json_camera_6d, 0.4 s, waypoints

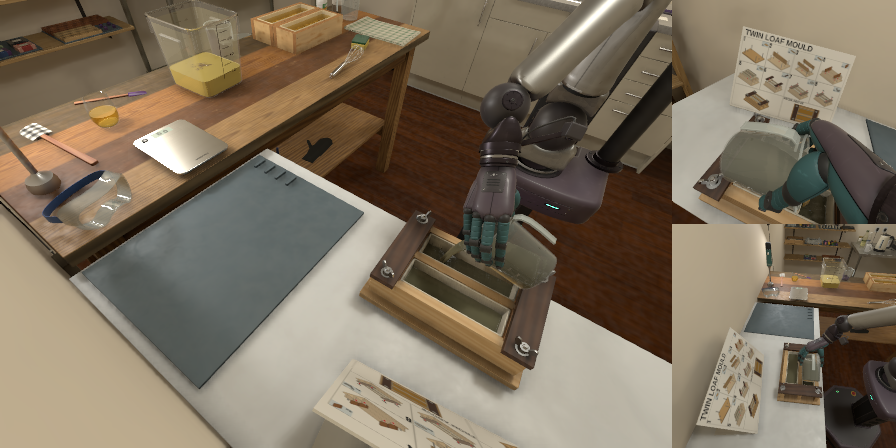R 301 33 586, 30 79 54, -53 60 -60, 84, tips 18 -3 125, 21 97 126, 3 96 126, -13 95 121, -28 91 108. Base. Camera 625, 5 -65 -76
{"arm": {"position": [0.301, 0.033, 0.586], "rotation": [0.797, 0.107, -0.594, -0.527, 0.605, -0.597], "gripper": 0.084, "thumb": [0.018, -0.003, 0.125], "index": [0.021, 0.097, 0.126], "middle": [0.003, 0.096, 0.126], "ring": [-0.013, 0.095, 0.121], "little": [-0.028, 0.091, 0.108]}, "base": [0.000, 0.000, 0.000]}

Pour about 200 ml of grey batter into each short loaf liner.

{"arm": {"position": [0.300, 0.031, 0.585], "rotation": [0.787, 0.083, -0.611, -0.527, 0.605, -0.597], "gripper": 0.069, "thumb": [0.017, 0.045, 0.123], "index": [0.020, 0.070, 0.127], "middle": [0.004, 0.076, 0.124], "ring": [-0.012, 0.089, 0.122], "little": [-0.027, 0.091, 0.108]}, "base": [0.000, 0.000, -0.001]}
